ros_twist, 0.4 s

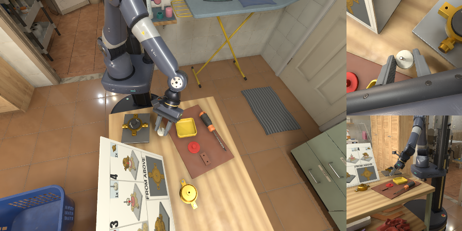R 472 292 907, 52 -27 -81, -45 -89 1, 35. Base. Camera 774 362 1507, -53 -4 -84, -7 100 0

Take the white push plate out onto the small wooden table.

twist: {linear: {x: 0.000, y: 0.000, z: -0.063}, angular: {x: 0.01, y: -0.01, z: -0.01}}
gripper: {position: 0.032}
cmd_vel: {linear: {x: 0.000, y: 0.000}, angular: {z: 0.000}}
